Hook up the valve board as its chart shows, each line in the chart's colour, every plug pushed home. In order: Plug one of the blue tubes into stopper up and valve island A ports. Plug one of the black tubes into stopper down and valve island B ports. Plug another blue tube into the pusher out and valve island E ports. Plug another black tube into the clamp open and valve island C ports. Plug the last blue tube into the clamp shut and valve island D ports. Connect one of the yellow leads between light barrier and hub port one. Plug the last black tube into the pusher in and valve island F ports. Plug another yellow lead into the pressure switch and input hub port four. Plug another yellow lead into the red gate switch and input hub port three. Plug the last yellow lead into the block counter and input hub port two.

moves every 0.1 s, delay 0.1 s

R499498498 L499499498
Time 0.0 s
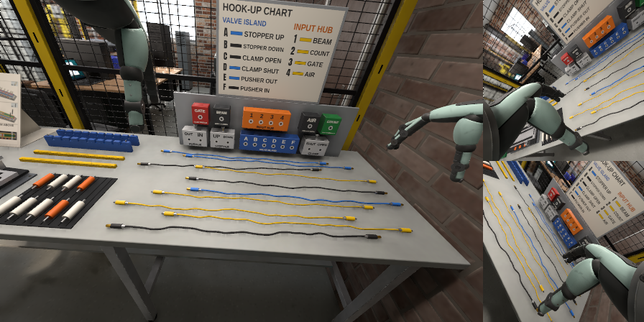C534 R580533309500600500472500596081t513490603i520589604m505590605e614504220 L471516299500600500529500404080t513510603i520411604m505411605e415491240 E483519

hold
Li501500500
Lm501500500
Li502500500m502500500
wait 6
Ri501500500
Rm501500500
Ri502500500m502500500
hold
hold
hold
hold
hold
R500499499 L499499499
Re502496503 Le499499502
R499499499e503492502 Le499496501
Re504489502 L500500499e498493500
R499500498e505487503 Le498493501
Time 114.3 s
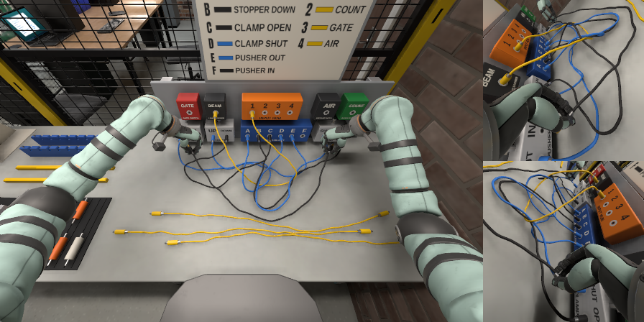C552 R575612349515599500413513548006t513529605i520546606m505549605e595593273 L457613349486599501410487459006t513472605i519454605m505453606e402580282 E500545

R467502509499486499500e476493520 L498501509499516502500
R470504512499487499500e473492521 L498503512499514502500
R479506514499491499500e477491519 L499505514499510501500
R489507514500495500500 L499506515500505501500
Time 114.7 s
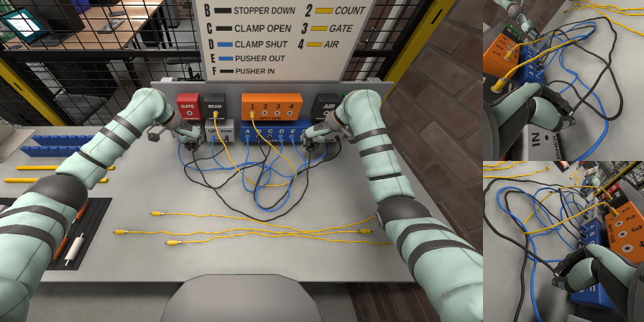C552 R560614353516599501405515527006t513529605i520546606m505549605e586590281 L457614354484599502403485483006t513472605i519454605m505453606e408578288 E500545

R496503508 L500502509
hold
R500497498 L500498498501500500500
hold
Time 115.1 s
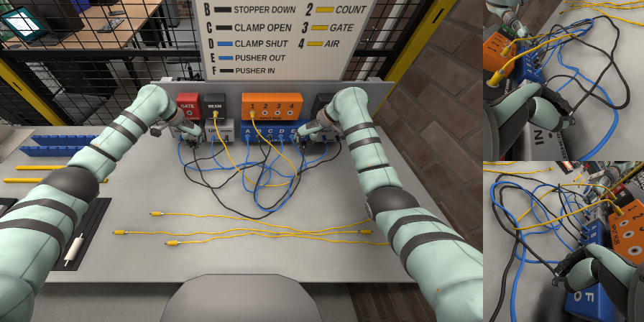C552 R557616357516599502404515523006t513529605i520546606m505549605e582588284 L457616358484599502402484487006t513472605i519454605m505453606e412576290 E500545

L499499498500500500500
hold
hold
R501499499 L500498499
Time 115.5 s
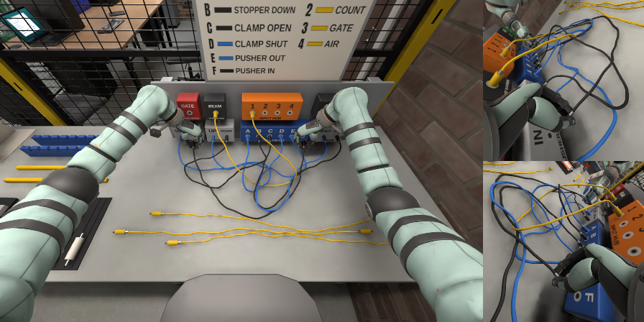C552 R557616358516599502404515523006t513529605i520546606m505549605e582588285 L456616358484599503402484488006t513472605i519454605m505453606e412576290 E500545

hold
R501498499
hold
hold
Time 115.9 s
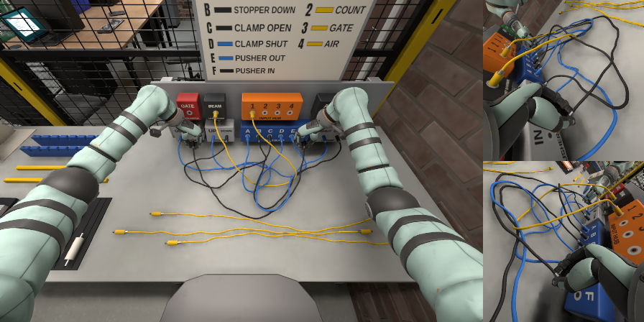C552 R558616358516599502404515523006t513529605i520546606m505549605e582588285 L456616358484599503402484488006t513472605i519454605m505453606e412576290 E500545

R501499500500495499500 L500499500501504500500
R503500501500491499500 L499500502501507500500
R504501502501490500500 L499500503501508500500
R504501502501489500500 L499499502502508500500
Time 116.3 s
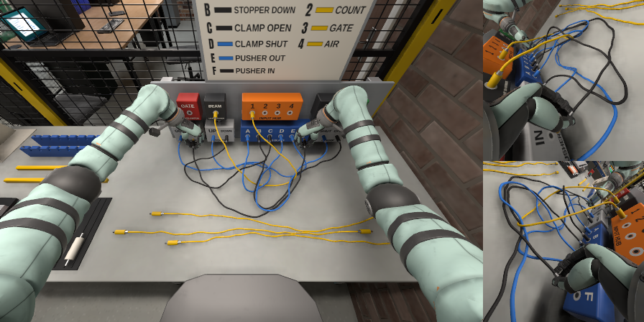C552 R559617359516599503402515514006t513529605i520546606m505549605e582587286 L456617359484599505401484494006t513472605i519454605m505453606e413576291 E500545

R502499502501489499500 L499499502502508500500
R501499502501490499500 L499499502502508500500
R501498503500494499500 L499499503
R500498504 L499499505
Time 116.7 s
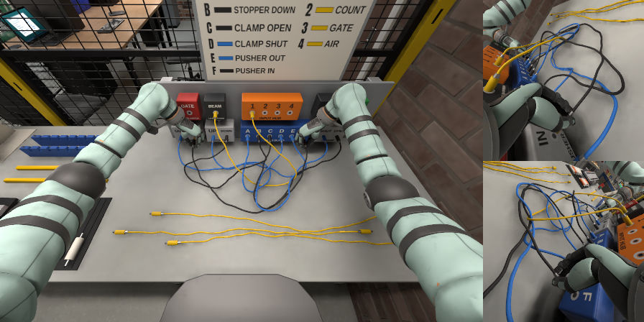C552 R560617360516599507401516499006t513529605i520546606m505549605e580583289 L456617361485598509401485505006t513472605i519454605m505453606e416575292 E500545

R499498506 L500498506
R500499506501500500500 L500498506
R500498505503499500500 L499498506503501500500
R501498505506499500500 L499498505506501500500
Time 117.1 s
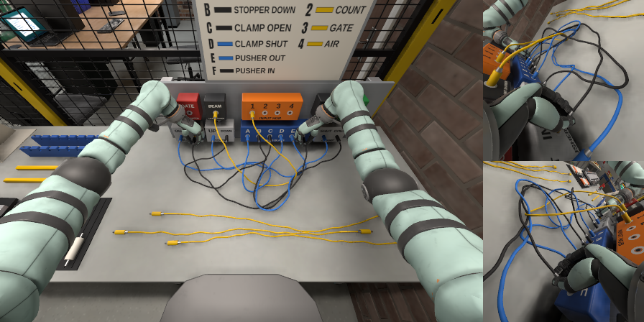C552 R560617363516598507401516498006t513529605i520546606m505549605e578580291 L455617364485598510401485506006t513472605i519454605m505453606e419573294 E500545

R501497506507499500500 L499498506506501500500
R501498506506499500500 L498499507506501500500
R502499507506500500500 L498499508507501500500
R502499508506500500500 L498499508507501500500
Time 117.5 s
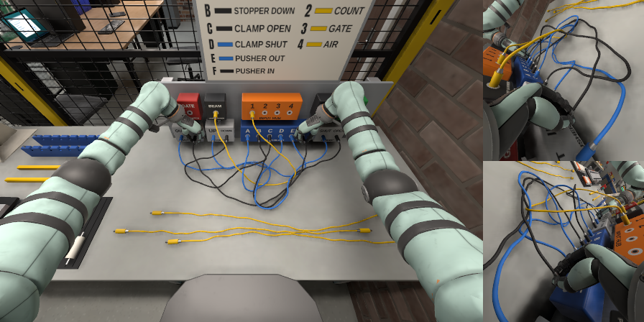C552 R560617367516597516401516498006t514530604i520547606m506549606e578580293 L455617368486597519401484506006t514471605i520453605m505452606e419574295 E500545

R502500508504500500500 L498501507
R502501506 L498501506
R502500505 L498499506
R501498505 L499498506
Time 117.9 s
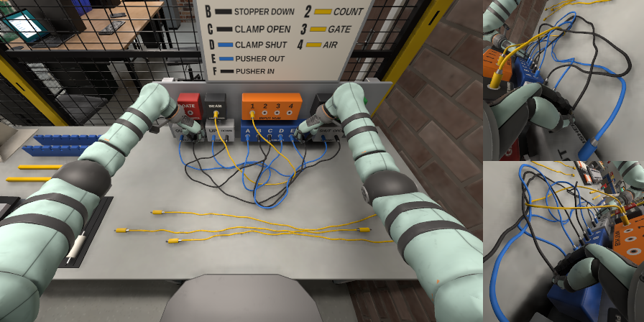C551 R561617369516597521401516498006t515531604i521548606m506550606e579581293 L455617370486596523401484507006t515470604i520452606m506451606e419575296 E500545

hold
hold
hold
R502499502t500515494i497490496m499490495 L499499503t500484494i498510497m499511495
R501499500t499506497i498497498m499496497 L499499501t499493497i499503498m500504497
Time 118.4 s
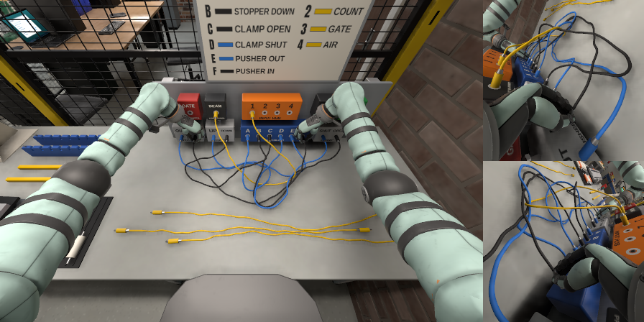C551 R560617369516597521401516498006t515531604i521548606m506550606e579581293 L455617370486596523402484507006t515470604i521452606m506451606e418575296 E500545

R501499499t498495500i499505499m500504499 L499498500t498504500i499495500m500496499
R502496498t498491500i500508499m500506499 L499496499t498508500i499492499m500493499
R501487494t498490501i500508500m500506500 L499488495500499499500t497509500i499492500m499493499
R501479489500502501500t499493501i500506500m500505500 L499480489500497499500i499494499
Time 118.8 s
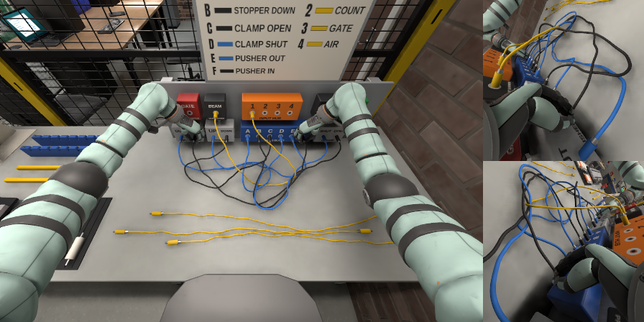C552 R561617367516597521401516499013t514528604i520553605m505554605e580582290 L455617368486596523402484506012t514473604i520447606m506448605e417575293 E500545

R504478481500508502500t499498500i500502500m500502500 L496478480501492499500t499502500i500498500m500498500
R506482474500513502500 L494481474500487498500
R509490474500516502500i500499500m500499500 L491490474499484497500
R511498478500517503500e513518479 L489498478499482497500
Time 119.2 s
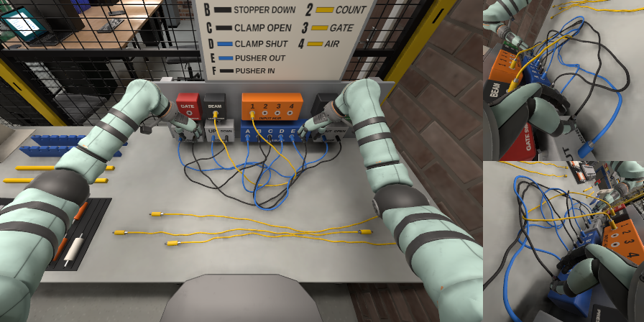C552 R562609359516597520402515509023t512522604i520558605m505558605e586587284 L453609360485596522401486495023t512478604i520443605m505443605e407576287 E500545

R513502480499517504500e510518479 L488503480499481497500
R514503481499518504500 L487504480500482496500
R514503480499518503500 L486502480500482497500
R515502479500517502500 L485501479499482497500
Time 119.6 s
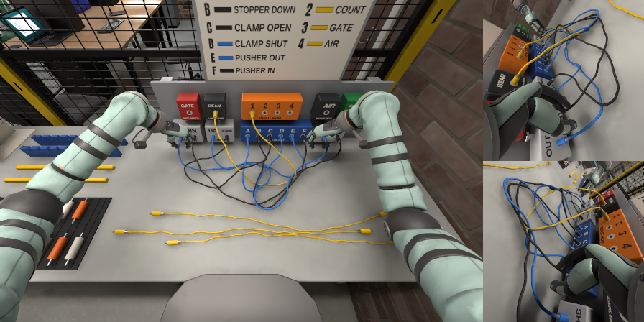C552 R568609350516598515407510536022t512522604i520557605m505557605e592595273 L448609351484597517406491467022t512478604i520443605m506443605e396580277 E500545

R516502479500517502500 L485502478499482497500
R516502478499517503500 L485502478500482497500
R516501478500517503500 L485501479500482497500
R516500479500518503500e505511476 L485501479499482497500e487503477
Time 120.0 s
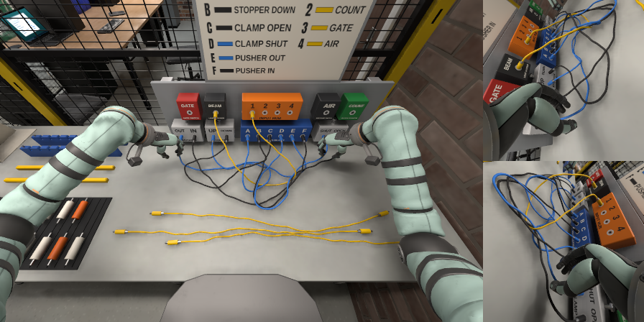C552 R574611341516598510420507559022t512522604i520557605m505557605e598600262 L441611342484598513419495442022t512478604i520443605m506443605e387582267 E500545

R516500479499518503500 L485500478499482497500e488503477
R515501478499517503500 L485500478500482497500
R515500478500517502500 L485500478500482497500
R516500478500517502500 L485500478499482497500
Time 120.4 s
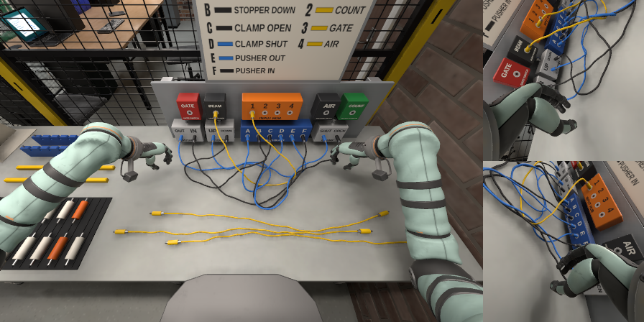C552 R581611332514599506438503579022t512522604i520557605m505557605e601604251 L435611333486599508438498422022t512478604i520443605m506443605e380582256 E500545

R515500479500517503500 L485500479499482498500
R515500479499518503500e500507479 L486500479499482498500
R514500480499518503500 L487500480500481497500
R513500480500517503500 L488500481500481497500
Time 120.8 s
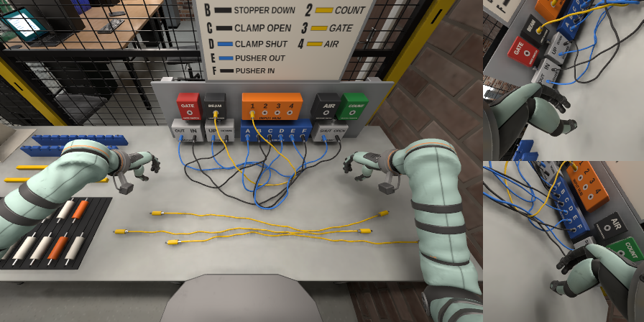C552 R588612323511599503462501592022t512522604i520557605m505557605e602607241 L428612324489599504462499408022t512478604i520443605m506443605e376581246 E500545

R513501480500517502500 L488501480499482498500e497502482
R512502481499517502500 L489503480499482498500
R510506483499516502500 L490506482500483498500
R509509485500515502500 L491509485500485498500
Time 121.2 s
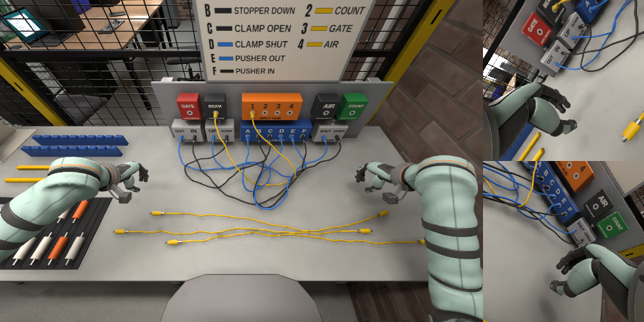C552 R594613314507600500487500599022t512522604i520557605m505557605e602609231 L423613315493600501490500401022t512478604i520443605m506443605e374582238 E500545

R506506491500509501500 L495505491500491499500
L498501497
R500499499 L500499499499500500500
hold
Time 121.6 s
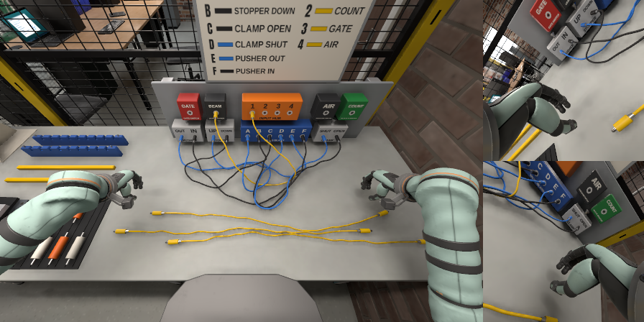C552 R596616311505600500502500600022t512522604i520557605m505557605e599611227 L420616312495600501504501400022t512478604i520443605m506443605e374584233 E500545

hold
L500499499
hold
B498498500
B491490500
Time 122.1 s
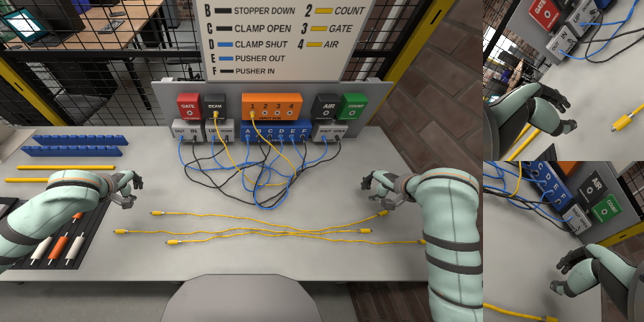C552 R596616310505600499501501600022t512522604i520557605m505557605e599611226 L420616311495600500504500400022t512478604i520443605m506443605e374583233 E500545

B481479500
B472469500
B465462501
B462459501
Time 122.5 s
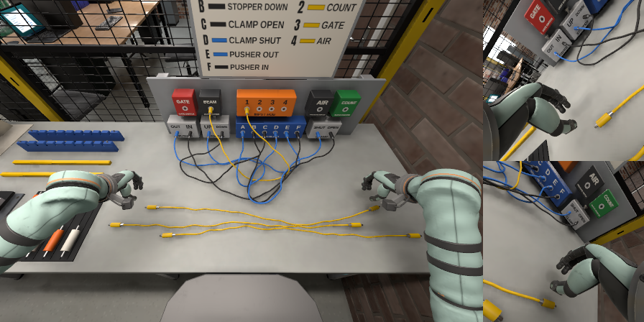C552 R597615309506600499501501600022t512522604i520557605m505557605e602611224 L422616310495600499504499400022t512478604i520443605m506443605e376583231 E500545

B462458500
B464461500
B470467500
B478475500
